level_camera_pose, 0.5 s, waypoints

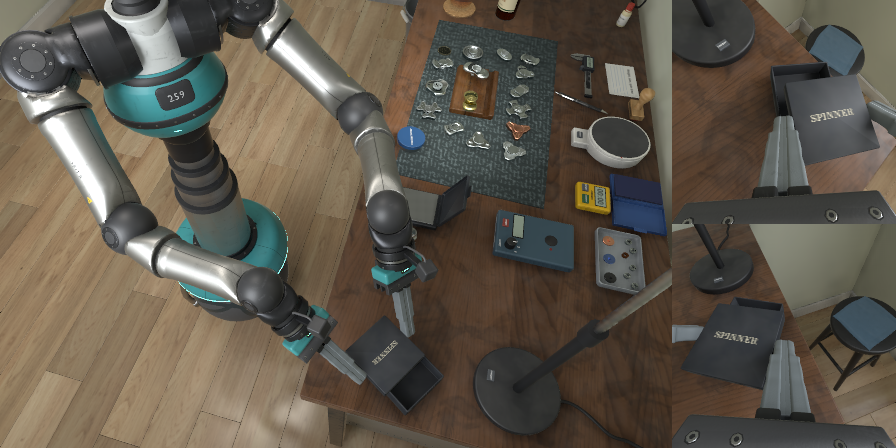R 37 799 208, 66 64 -39, -61 15 -78, 0. L 128 799 289, 20 82 -54, -80 -19 -57, 0. Camera 866, 0 84 54, 100 0 0
R509700302566564461439515422000 L532700322520582446420481443000

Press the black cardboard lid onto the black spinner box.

R512700303566564461439516423001 L532700320517581444418479446000
